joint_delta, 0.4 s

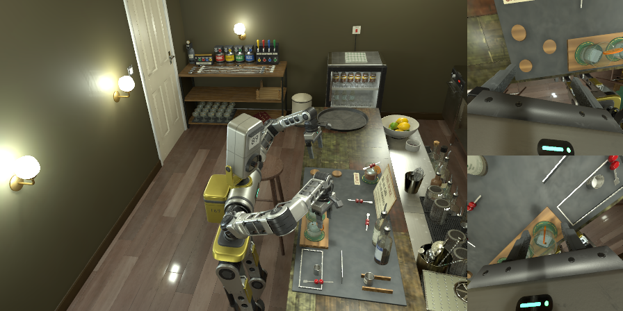R joints 130 30 -108 102 118 -87 97, 414 -104 154, 9 -3 -100, -52 -85 -2, 62. L joints 130 77 -93 107 108 -109 13, 366 368 204, 20 -8 -98, -36 -93 0, 110. Torso joints 479. Base. Camera 361 -1300 1249, -22 82 -54, 98 20 -8

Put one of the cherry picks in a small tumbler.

R510681471581406481292500 L500500500500500499500500 B500500500
